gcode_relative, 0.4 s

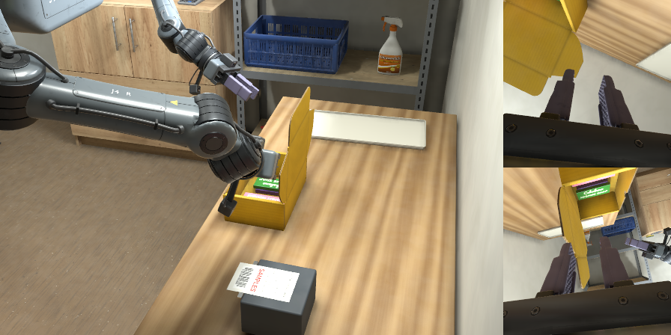R 540 -147 212, -2 83 -56, -100 1 5, 33. L 394 243 179, 85 -28 -44, 17 95 -28, 33. Base. Camera 809 -1057 784, -26 81 -52, 96 29 -2

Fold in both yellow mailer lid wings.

T1 G91 G1 X25.1 Y4.7 Z-13.5 A-0.4 B-0.5 C0.2 S32.6
T2 G91 G1 X58.0 Y-2.2 Z9.7 A4.3 B-6.9 C-23.1 S33.0
